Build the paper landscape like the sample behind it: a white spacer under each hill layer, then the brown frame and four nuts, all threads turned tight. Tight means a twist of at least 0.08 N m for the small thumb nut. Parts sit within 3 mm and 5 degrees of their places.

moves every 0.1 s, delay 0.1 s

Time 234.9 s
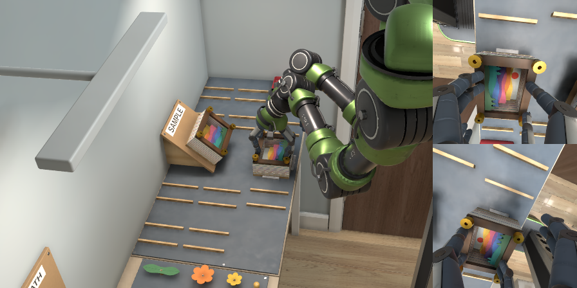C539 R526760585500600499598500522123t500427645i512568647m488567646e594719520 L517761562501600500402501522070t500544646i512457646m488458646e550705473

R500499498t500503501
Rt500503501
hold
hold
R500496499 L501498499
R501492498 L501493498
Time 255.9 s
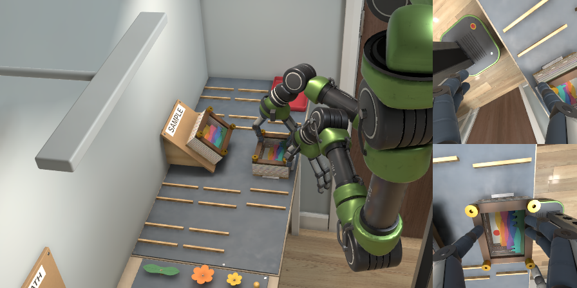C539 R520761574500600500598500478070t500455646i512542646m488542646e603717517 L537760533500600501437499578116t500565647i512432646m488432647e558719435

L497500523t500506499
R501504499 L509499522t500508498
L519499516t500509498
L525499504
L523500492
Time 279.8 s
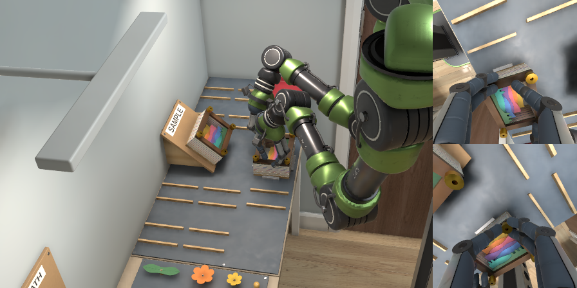C539 R511760585500600500576500565007t500488644i512512646m488512646e582720535 L515760552499600501421499561022t500520646i512481647m488481647e551713458

R501499499501509500500
R501499499500509500500
R500499499500499500500 L500499499500500500500
hold
Lm500493502
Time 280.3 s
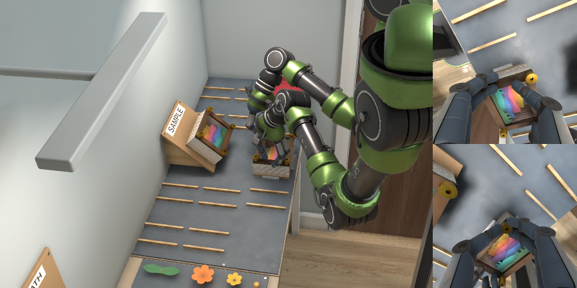C539 R511760586500600500584500554007t500488644i512512646m488512646e584720533 L515760552500600501421499561023t500520646i512481647m488481647e551713458

R501499499 Lt500500499
Lt500499499
R501499499500501500500 L502501498m500498500
R500499499500506500500 L502504497t500499500m500499500
R500499499500512500500 L503507496
R500499499500516501500 L503507496m500500501
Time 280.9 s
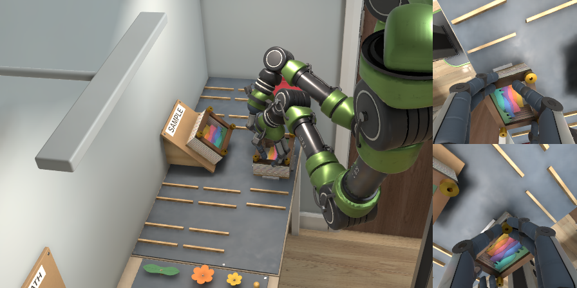C539 R511760586500600500583500556007t500488644i512512646m488513646e584720533 L515760552500600501421499561025t500521645i512481647m488477647e551713458

R500499500500518501500 L502507497499500500500m500500501
R500499500500518500500 Lm500500501
R500499499500518500500
R501499499500519500500
R501499499500518500500 Lm500500501
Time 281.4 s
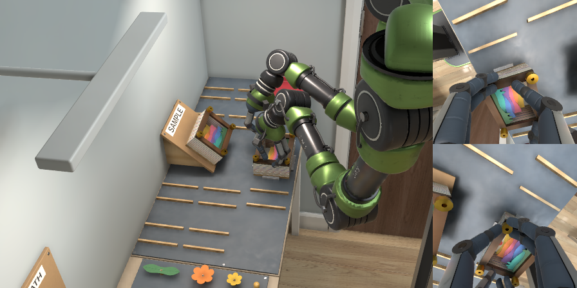C539 R510760586500600500594500533007t500488644i512511646m488513646e586720531 L515760552500600501421500561023t500520645i512481647m488480647e551713458

R501499499500514500500
hold
hold
Lm500501501
hold
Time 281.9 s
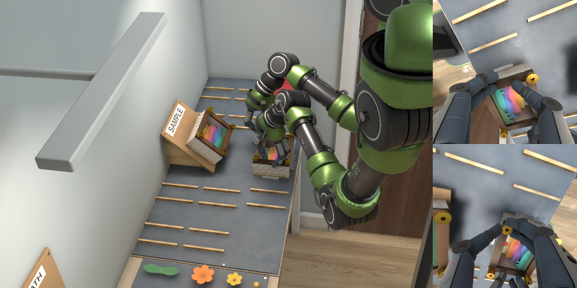C539 R510760586500600500599500515006t500488644i512509645m488514646e588720529 L515760552500600501421500561023t500520645i512481647m488480647e551713458

hold
R501499498500505500500
R501499498500510500500 Lm500502501
R501499498500515500500
R501499498500516500500i500493497m500486495
R501499497500512500500
hold
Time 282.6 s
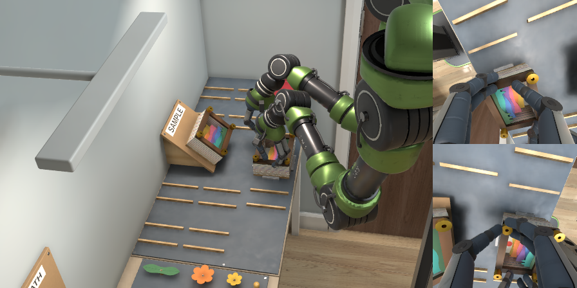C539 R510760586500600500600500500006t500488644i512508645m488514646e590720528 L515760552500600500421500561023t500520645i512481647m488480647e551713458

R501499498m500489496
Ri500496498
Rt500512495m500488495 Lm500502500
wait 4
Rt500511495i500497499m500488495 Lt500500501
Rt500505498i500499499m500495498 Lm500503501
Rt500499500i500501500m500501500
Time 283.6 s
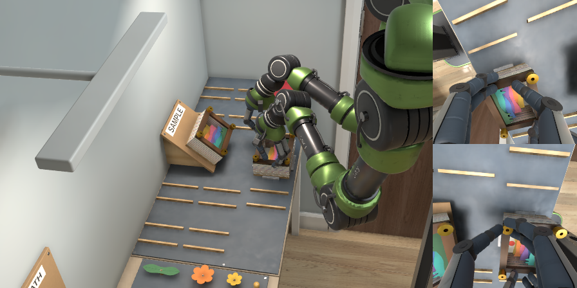C539 R510760587500600500600500495004t500489644i512507644m488514647e590720527 L515760552500600501421499561023t500520645i512481647m488480647e551713458

Rt500495501i500503500m500504501 Lm500503500
Rt500492502i500509502m500507501 Lt500501500m500501500
R501500498500500500500t500493501i500509502
Rt500496501i500509502 Lm500499500
Ri500507501
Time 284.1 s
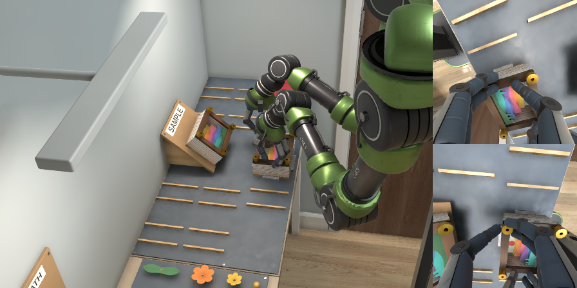C539 R510760586500600500600500495012t500484644i512510644m488518647e590720527 L515761552500600501421499561021t500520645i512481647m488482647e551713458

Ri500505500
Ri500502500
Rt500499500
Ri500500501
hold
Rt500499500 Lm500498501
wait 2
